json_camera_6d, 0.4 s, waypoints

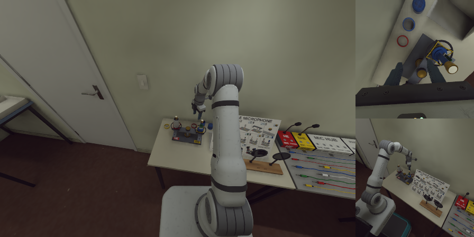R 146 -24 922, 0 69 72, 44 65 -62, 54. Base. Camera 849, 0 -69 -72
{"arm": {"position": [0.146, -0.024, 0.922], "rotation": [0.900, -0.317, 0.298, 0.435, 0.652, -0.621], "gripper": 0.054}, "base": [0.000, 0.000, 0.000]}

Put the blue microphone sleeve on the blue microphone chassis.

{"arm": {"position": [0.186, -0.010, 0.978], "rotation": [0.569, -0.599, 0.564, 0.822, 0.413, -0.391], "gripper": 0.058}, "base": [0.000, 0.000, 0.000]}
